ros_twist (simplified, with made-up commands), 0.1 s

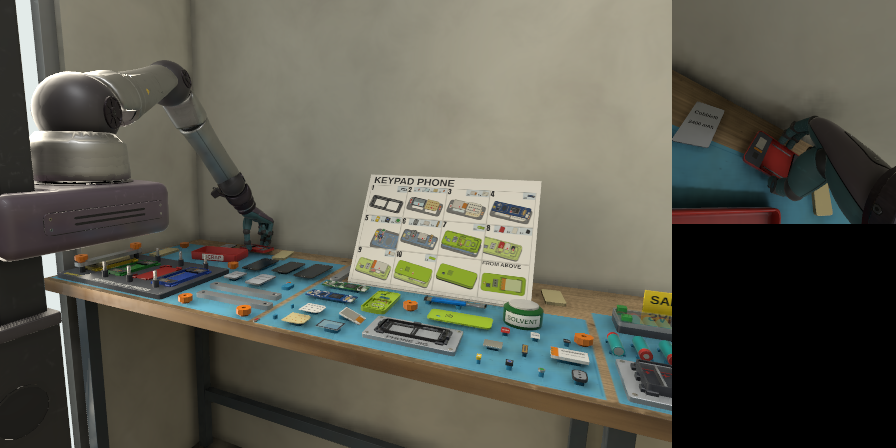R 738 173 824, 0 0 -100, 99 -14 0, 50, tips 15 15 124, 24 79 125, 6 80 125, -10 41 58, -22 40 53. Base. Camera -368 -639 1130, 89 43 -17, 44 -90 2

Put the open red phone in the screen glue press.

twist: {linear: {x: -0.069, y: 0.009, z: 0.171}, angular: {x: 0.00, y: 0.00, z: 0.08}}
gripper: {position: 0.035}
thumb: {thumb_x: 0.000, thumb_y: 0.000, thumb_z: 0.000}
index: {index_x: 0.000, index_y: 0.000, index_z: 0.000}
middle: {middle_x: 0.000, middle_y: 0.000, middle_z: 0.000}
ring: {ring_x: 0.000, ring_y: 0.000, ring_z: 0.000}
little: {little_x: 0.000, little_y: 0.000, little_z: 0.000}
cmd_vel: {linear: {x: 0.000, y: 0.000}, angular: {z: 0.00}}
